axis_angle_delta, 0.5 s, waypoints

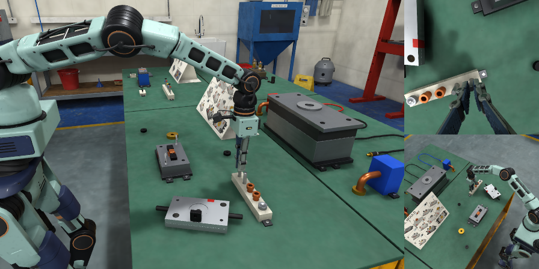R 681 -122 75, 1 0 -100, 5 100 0, 10. Base. Camera 361 -831 552, 23 87 -43, 97 -25 0

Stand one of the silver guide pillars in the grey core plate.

position: -1.6 1.3 3.9; rotation: 0.72 0.66 -0.20 0.1; gripper: 0.0
base: 0.0 0.0 0.0
